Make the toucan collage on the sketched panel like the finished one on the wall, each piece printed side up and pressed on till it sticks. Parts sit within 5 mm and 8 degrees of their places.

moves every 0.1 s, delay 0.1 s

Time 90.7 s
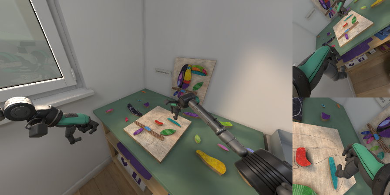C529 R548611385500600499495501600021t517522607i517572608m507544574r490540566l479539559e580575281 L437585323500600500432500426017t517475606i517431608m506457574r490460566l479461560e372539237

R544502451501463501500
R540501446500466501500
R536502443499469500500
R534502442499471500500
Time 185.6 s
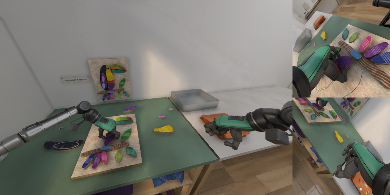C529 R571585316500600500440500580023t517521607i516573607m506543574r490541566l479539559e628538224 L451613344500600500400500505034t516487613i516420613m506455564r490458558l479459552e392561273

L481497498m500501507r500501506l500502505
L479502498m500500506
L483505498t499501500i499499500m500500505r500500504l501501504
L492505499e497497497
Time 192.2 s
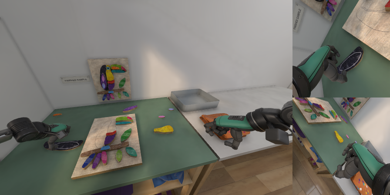C529 R571584316500600500440500580023t517521607i516573607m506543574r490541566l479539559e628538224 L389609337476597499502500400035t515488611i515418613m506456574r490460566l479461559e371541236

L495502501500499501500
hold
hold
L500500500
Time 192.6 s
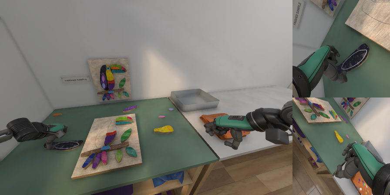C529 R571584316500600500440500580023t517521607i516573607m506543574r490541566l479539559e628538224 L385611338475597499504500400035t515488611i515418613m506456574r490460566l479461559e372541236

hold
L501506499
L502516498500501501500
L502523498
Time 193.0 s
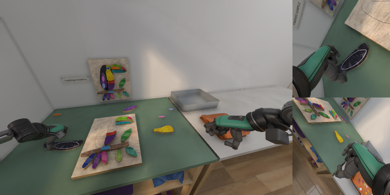C529 R571584316500600500440500580023t517521607i516573607m506543574r490541566l479539559e628538224 L386612338475597499504500400035t515488611i515418613m506456574r490460566l479461559e372541237

L501522499
L500517499
L500512499
L500507499
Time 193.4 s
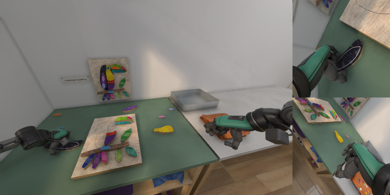C529 R571584316500600500440500580023t517521607i516573607m506543574r490541566l479539559e628538224 L386620338474597499503500400035t515488611i515418612m506456574r490460566l479461559e372544238

hold
hold
hold
Lt501495496i501506496
Lt502490495i502510496
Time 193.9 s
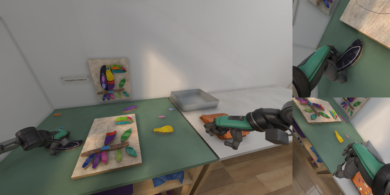C529 R571585316500600500440500580023t517521607i516573607m506543574r490541566l479539559e628538224 L386620338474596500504501400035t515487611i515418612m506456574r490460566l479461559e372544239

Lt500498500i500503500m500500499r500500499
Lt500498501i500503501m500500497r500500497l500499498
Li500502501l501500497
Lt500497499i500503499m500500497r500500497l501500497
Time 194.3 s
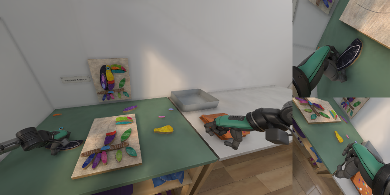C529 R571584316500600500440500580023t517521607i516573607m506543574r490541566l479539559e628538224 L386621338474597500504501400029t515484609i516422609m506456572r490460564l479461558e372544238

Lm500500497r500500497l500500498
Lm500500497r500500497l500500498
L500498499
L500489499m500500497r500499497l501499498
L503480503500502500500
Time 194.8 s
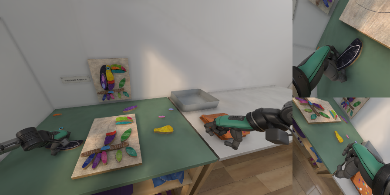C529 R571584316500600500440500580023t517521607i516573607m506543574r490541566l479539559e628538224 L386621338474597499504500400029t515484608i516422608m506456569r490460561l479461555e372544238

L509476509500507500500m500500497l500499499
L518478516499516500500
L529483523499525500500m500499498r500499499l500499499
L538487527500532499500
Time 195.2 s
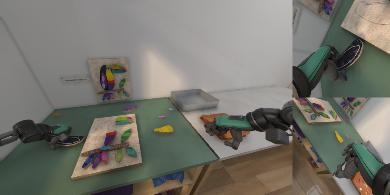C529 R571584316500600500440500580023t517521607i516573607m506543574r490541566l479539559e628538224 L389613341474596502493500400029t515484608i516422609m506456565r490459559l479460553e372544239

L542489527500536499500e506511523
L544490524501538500500
L545491520501538500500
L544494513500538499500
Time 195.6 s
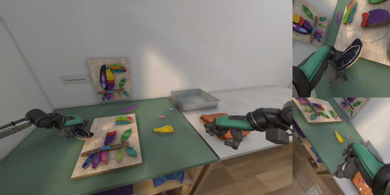C529 R571584316500600500440500580023t517521607i516573607m506543574r490541566l479539559e628538224 L407607352478597514446500416030t515484608i516422609m506455564r490459558l479459552e375548248

L543495510500538499500
L541497506500537499500
L538499502500537500500
L531503500500532500500
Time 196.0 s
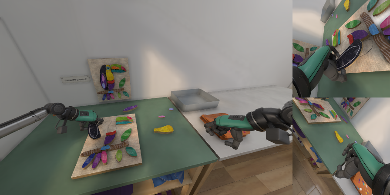C529 R571584316500600500440500580023t517521607i516573607m506543574r490541566l479539559e628538224 L425606357488597523411500455030t515484608i516422609m506455564r490459558l479459552e380554259

L522508499500523500500
L512509499500513499500
hold
L500502499500501500500
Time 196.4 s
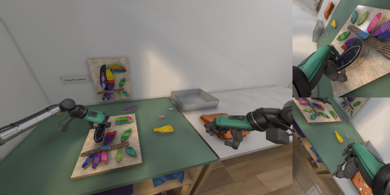C529 R571584316500600500440500580023t517521607i516573607m506543574r490541566l479539559e628538224 L435608357497597525401500488030t515484608i516422609m506455564r490459558l479459552e385559266

L499500499
hold
L498503500500501500500
L496510501
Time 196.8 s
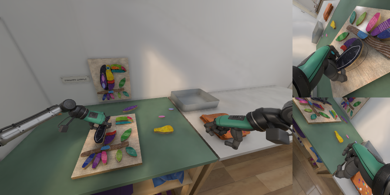C529 R571584316500600500440500580023t517521607i516573607m506543574r490541566l479539559e628538224 L435609356497597525401500489030t515484608i516422609m506455564r490459558l479459552e386559266

L495514501501501500500
L497514501
L499512500
L501510500
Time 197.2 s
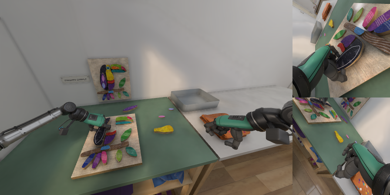C529 R571584316500600500440500580023t517521607i516573607m506543574r490541566l479539559e628538224 L434613357498596526400500491030t515484608i516422609m506455564r490459558l479459552e386560266

L501506500
hold
hold
Li500502499r500499499
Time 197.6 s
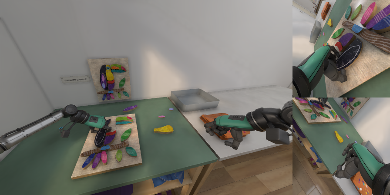C529 R571584316500600500440500580023t517521607i516573607m506543574r490541566l479539559e628538224 L434616357498596526400500491030t515484608i516423608m506455564r490459558l479459552e387562266

Lt500499500i500501500r500499500
Lt500501501i500500501r500501500
Lt500502502i500499503r500501500
Li500498504
Lt500501502
Lt500500502
Li499497502
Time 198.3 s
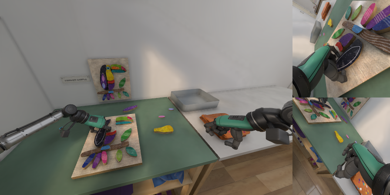C529 R571584316500600500440500580023t517521607i516573607m506543574r490541566l479539559e628538224 L434616357498596527400500491032t515486610i516422611m506455564r491459558l479459552e386561266

L500501500
L500493500
L499485500t500501501i499497501
R500499500 L492485499t500501500m500501502r500500502l500501502e496491498
L485493497t500501500i500499500m500501505r500501504
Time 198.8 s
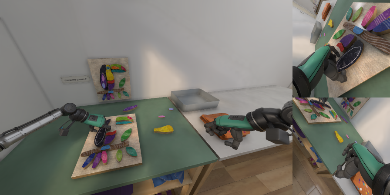C529 R571584316500600500440500580023t517521607i516573607m506543574r490541566l479539559e628538224 L434614357498596526400500491033t515486612i515420613m506455564r491459558l479459552e386560266

L480501496m500501507l500501505
L481505497t500501500m500500506l500501504
L488505499m500500505r500500502l500501504
L496505500
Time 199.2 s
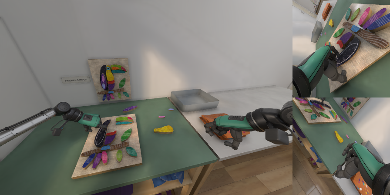C529 R571584316500600500440500580023t517521607i516573607m506543574r490541566l479539559e628538224 L427612356498596526400500491034t515487612i515419613m506457571r491460562l479460557e384559264

L500504500r500500502
L500503499r499500502l501500501
L500504499
L500505500r500500502
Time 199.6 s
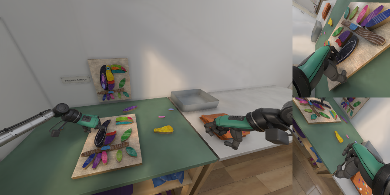C529 R571584316500600500440500580023t517521607i516573607m506543574r490541566l479539559e628538224 L426614356498596527400500491035t515487612i515419612m506457574r491460564l478461559e384559264

hold
L499505499499501501500r500500501
hold
hold
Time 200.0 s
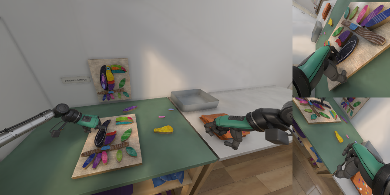C529 R571585316500600500440500580023t517521607i516573607m506543574r490541566l479539559e628538224 L426614356498596527400501491035t515487612i515419612m506457574r490460566l479461559e384560264

L500498499
L501491499498500501500i501499501
L507484502491499500500
L515481504483499499500
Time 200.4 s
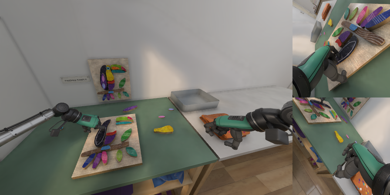C529 R571585316500600500440500580023t517521607i516573607m506543574r490541566l479539559e628538224 L426613356498597525400500491035t515488612i515418613m506457574r490460566l479461559e384559264

L520485504482499499500i499500500
L519491503485499499500
L512496501491500499500
hold
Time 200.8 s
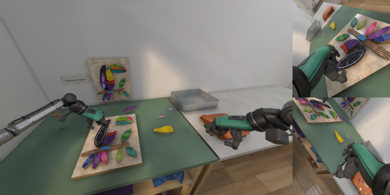C529 R571585316500600500440500580023t517521607i516573607m506543574r490541566l479539559e628538224 L433607356499600503401499490035t515487612i515418613m506457574r490460566l479461559e392559274

hold
hold
L500511501
L500521501501499500500
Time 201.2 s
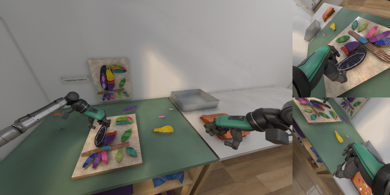C529 R571584316500600500440500580023t517521607i516573607m506543574r490541566l479539559e628538224 L434606356500600500400500490035t515487612i515418613m506457574r490460566l479461559e393559276

L500524501e501505500
L500520500
L500514500500500500500
L500509499
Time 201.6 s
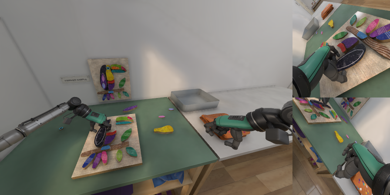C529 R571584316500600500440500580023t517521607i516573607m506543574r490541566l479539559e628538224 L434615356500600501401500489035t515487612i515418613m506457574r490460566l479461559e394561276

L500507499
hold
hold
hold
Li501501501
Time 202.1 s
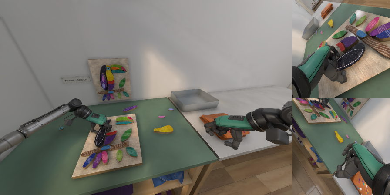C529 R571584316500600500440500580023t517521607i516573607m506543574r490541566l479539559e628538224 L434616357500600501401500489035t515488611i515418612m506457574r490460566l479461559e394561276

Lt501496496i501505496
Lt502491496i502510496
Lt500498500i500503500
Lt500497500i500503500m500500498r500499498l500500498
Lm500500497r500500497l500500497
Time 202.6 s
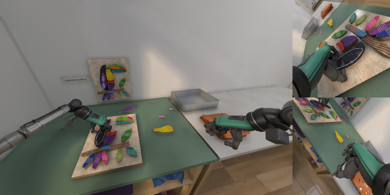C529 R571584316500600500440500580023t517521607i516573607m506543574r490541566l479539559e628538224 L434617357500600501401500489029t516484608i516422609m506457574r490460566l479461559e394561276

Lt500497499m500500497r500500497
Li500503499m500500497r500500497l501500497
hold
L499500500m500500497r500500497l501499498
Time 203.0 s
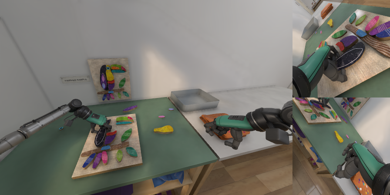C529 R571584316500600500440500580023t517521607i516573607m506543574r490541566l479539559e628538224 L434617357500600501401500489029t516484608i516422608m506456570r490460562l479461556e394561276

L499491500
L500482500m500500497r500499498l500499498
L502478500
L503481500
